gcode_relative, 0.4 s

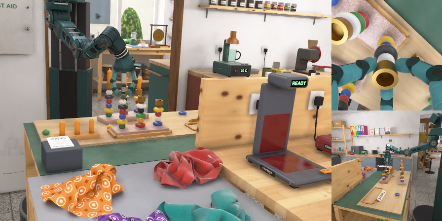R 480 422 200, 0 0 -100, 64 -77 0, 31, tips 0 -24 153, 19 11 153, -23 13 153. Base. Camera 1950 677 525, -97 -5 -26, -7 100 6

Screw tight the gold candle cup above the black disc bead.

G91 G1 X-0.2 Y0.5 Z0.1 A0.1 B0.1 C-6.2 S13.6
M100 (thumb) 0.0 7.7 -3.5
M100 (index) -9.4 -5.0 -5.3
M100 (middle) 10.4 -6.5 -5.4
